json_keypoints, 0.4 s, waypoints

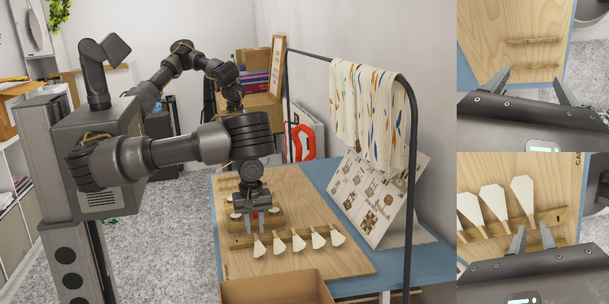R 451 -113 806, 1 7 -100, -100 0 -1, 28. L 467 367 931, 0 0 -100, -96 28 0, 88. Base. Camera 349 -1137 1407, 5 95 -32, 99 -8 -11
{"right": {"points": [450.9, -120.6, 925.5, 475.4, -112.7, 805.9, 427.6, -112.7, 805.6]}, "left": {"points": [467.2, 366.8, 1051.2, 415.3, 381.8, 931.3, 518.6, 351.7, 931.1]}, "base": [0.0, 0.0, 0.000]}

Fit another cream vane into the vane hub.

{"right": {"points": [451.6, -125.4, 901.9, 475.5, -114.0, 782.5, 427.7, -114.3, 782.5]}, "left": {"points": [467.3, 366.6, 1051.2, 415.4, 381.7, 931.3, 518.7, 351.6, 931.1]}}
